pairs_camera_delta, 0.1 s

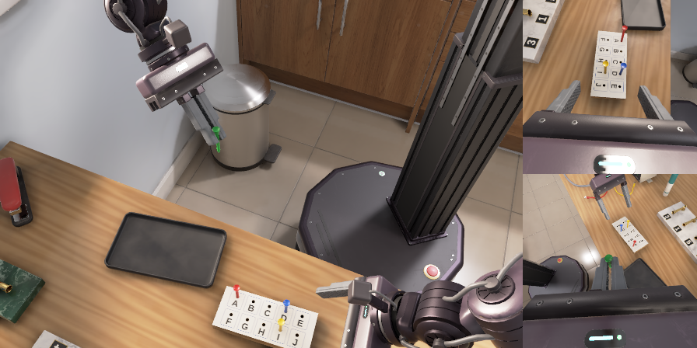R -70 -58 702, 48 83 27, -73 55 -40, 4. L 86 225 715, -66 26 71, 30 -77 56, 90. Camera 782, 0 -59 -81

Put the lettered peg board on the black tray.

R: position x=+0 y=+1 z=+0 grip=-4 | L: position x=+0 y=+0 z=+0
